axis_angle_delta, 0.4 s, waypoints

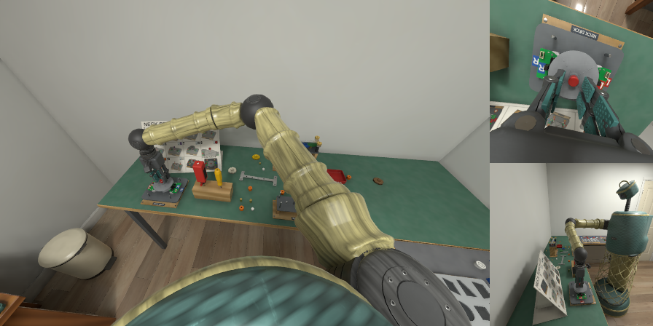R 793 123 99, -1 -1 -100, 52 85 -1, 33. Base. Head -24 44. Camera 125 -34 721, 66 -30 -69, -41 -91 0

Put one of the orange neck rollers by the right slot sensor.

position: 0.0 -0.9 2.8
base: 0.0 0.0 0.0
